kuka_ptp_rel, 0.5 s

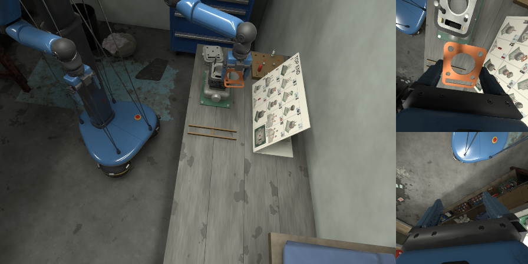R joints 3 -40 143 0 -98 -3, 217 -222 193, 10 0 -99, 0 100 0, 94. L joints -5 51 42 0 -94 -55, 704 165 243, 0 0 -100, 86 51 0, 86. Torso joints 835. Base. Camera 893 -614 1046, -19 48 -86, 87 49 8

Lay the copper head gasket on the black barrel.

R: PTP_REL {A1 0.18, A2 0.06, A3 -0.05, A4 0.04, A5 -0.03, A6 -0.18}
L: PTP_REL {A1 -0.03, A2 0.11, A3 -0.24, A4 -0.02, A5 0.11, A6 0.03}
L: GRIP(83.0)
SET_base({forward -44.5, left 83.5, turn_left -4.54})
